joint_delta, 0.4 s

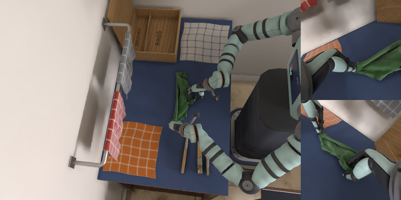R joints 49 24 -58 105 45 -105 122, 478 -7 31, 4 21 -98, 98 -21 0, 27, tips 13 20 105, 17 59 105, 3 59 105. L joints 43 44 -44 93 56 -56 73, 566 137 27, -1 -43 -90, -100 1 0, 0, tips 12 -36 105, 18 -39 104, 8 -45 108. Torso joints 236. Base. Camera 519 560 1364, 13 -37 -92, -99 -12 -9

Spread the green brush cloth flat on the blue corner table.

R505503488494496512506498t500503500i500498500m500498500 L500500500500500500500501t504475489i497513493m497512493 B500500500
